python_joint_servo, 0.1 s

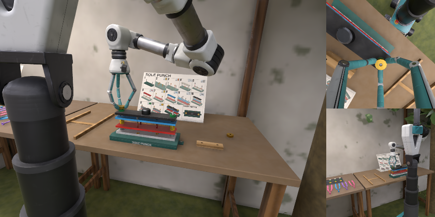R joints 44 39 -58 119 -121 105 159, 363 -95 145, 0 -1 -100, 6 100 -1, 25, tips 0 -19 199, 16 10 200, -16 9 199. Torso joints 488. Base. Camera -338 -275 351, 96 -1 -29, 0 -100 4
arm.servo_j([0.773, 0.679, -1.017, 2.078, -2.117, 1.839, 2.780])
arm.gripper.move(0.025)
arm.move_thumb(0.000, -0.019, 0.199)
arm.move_index(0.016, 0.010, 0.200)
arm.move_middle(-0.016, 0.009, 0.199)
torso.move(0.488)
base.move(0.000, 0.000, 0.000)

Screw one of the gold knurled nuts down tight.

arm.servo_j([0.775, 0.678, -1.018, 2.081, -2.116, 1.841, 2.781])
arm.gripper.move(0.024)
arm.move_thumb(0.000, -0.020, 0.199)
arm.move_index(0.017, 0.010, 0.200)
arm.move_middle(-0.017, 0.009, 0.199)
